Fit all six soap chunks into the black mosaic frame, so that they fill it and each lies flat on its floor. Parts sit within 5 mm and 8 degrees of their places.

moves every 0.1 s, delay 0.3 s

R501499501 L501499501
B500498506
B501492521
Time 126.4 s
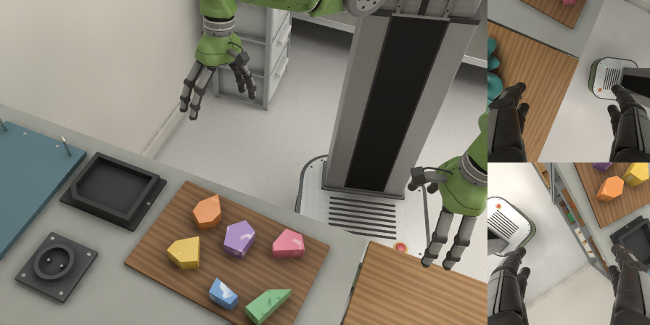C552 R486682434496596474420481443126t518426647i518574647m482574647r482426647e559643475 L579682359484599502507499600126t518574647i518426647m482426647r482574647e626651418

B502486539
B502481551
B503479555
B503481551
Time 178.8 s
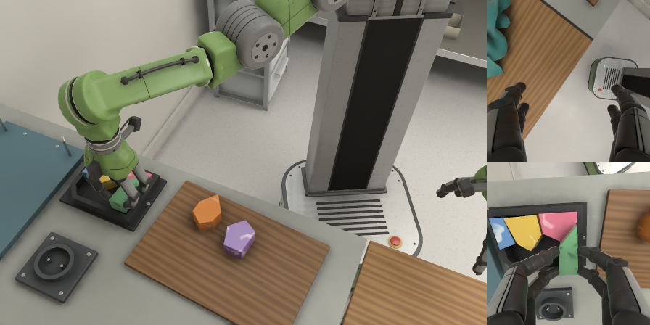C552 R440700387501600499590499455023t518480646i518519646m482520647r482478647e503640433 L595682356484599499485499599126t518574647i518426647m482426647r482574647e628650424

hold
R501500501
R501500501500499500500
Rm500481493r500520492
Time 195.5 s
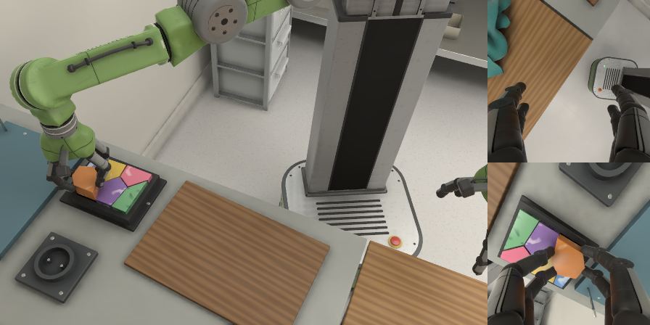C552 R419698396501600501401501483037t518473646i518526646m482526646r482474646e487624432 L595682356484599499485499599126t518574647i518426647m482426647r482574647e628651424

hold
hold
hold
hold
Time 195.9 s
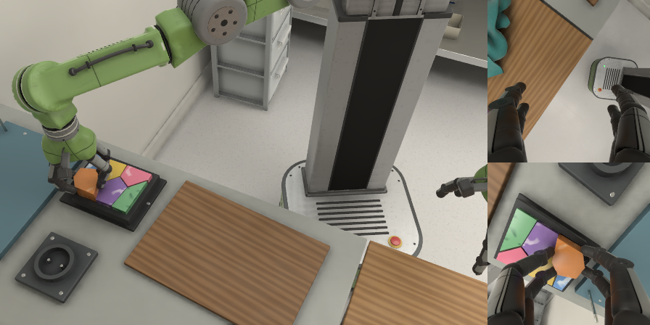C552 R419700397501600501401501483037t518473646i518526646m482526646r482474646e487625432 L595682356484599499485499599126t518574647i518426647m482426647r482574647e628651424

Rt500510497i500486496m500486496r500514496
R501500501t500503499i500495499m500495499r500505499
Rt500499500i500501500m500501500r500499500
Rt500499500i500501500m500501500r500499500
Rt500498500i500502500m500502500r500499500
R502497502t500498500i500502500m500502500r500498500
R502493502t500495500i500506500m500506500r500493500
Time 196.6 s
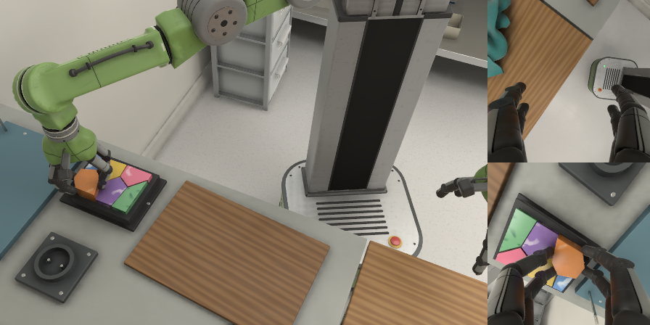C552 R419701397501600501401501483040t519472646i518527646m482528647r482473647e486625432 L595682356484599499485499599126t518574647i518426647m482426647r482574647e628651424

R502488501t500490500i500511500m500511500r500488500
R504481500t500485500i500515500m500515500r500484500
R508475499499500501500t500483500i500517500m500517500r500483500
R519470495496500505500t500482500i500518500m500518500r500482500
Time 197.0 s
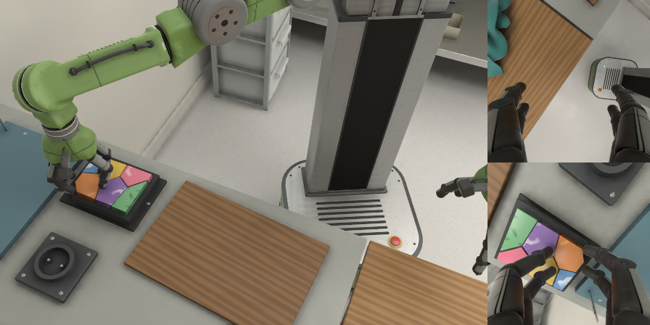C552 R419699397501600501401501483046t519469646i518531647m482531647r482470647e487625432 L595682356484599499485499599126t518574647i518426647m482426647r482574647e628651424

R533467491493500508500t500483500i500518500m500518500r500482500e542517513
R546467487490500510500t500485500i500516500m500516500r500484500e552524518
R553468485489500512500e556522520
R553473485489500512500e554519521
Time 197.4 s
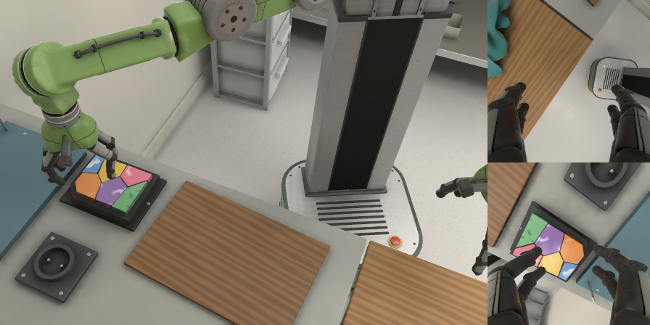C552 R423690395497600498401497483085t519449647i518550647m482550647r482450647e493625434 L594682356484599499485499599126t518574647i518426647m482426647r482574647e628651424

R548479485489500511500r500499499
R537488488491500508500t500501500
R525494493494500505500t500501500
R512498497
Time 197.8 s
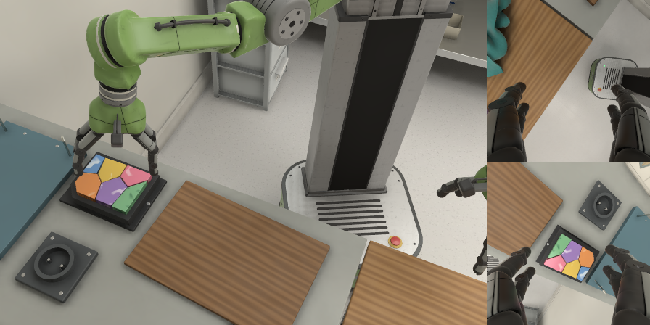C552 R443676388479596483404476485115t519434647i518565647m482565647r482435647e517635443 L595682356484599499485499599126t518574647i518426647m482426647r482574647e628650424

R504500499
hold
R501499501
hold
